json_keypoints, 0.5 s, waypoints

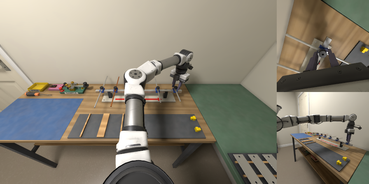R 818 -271 913, -1 -1 -100, -75 -66 1, 33. Base. Head 0 42. Camera 254 0 1368, 74 0 -67, 0 -100 0
{"arm": {"points": [818.4, -269.6, 1033.2, 837.4, -253.9, 912.8, 797.6, -288.5, 913.6]}, "base": [0.0, 0.0, 0.000], "head": [0.002, 0.731]}

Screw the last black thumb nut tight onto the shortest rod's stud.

{"arm": {"points": [817.8, -270.5, 1033.6, 808.3, -247.3, 913.3, 826.5, -296.8, 913.9]}}
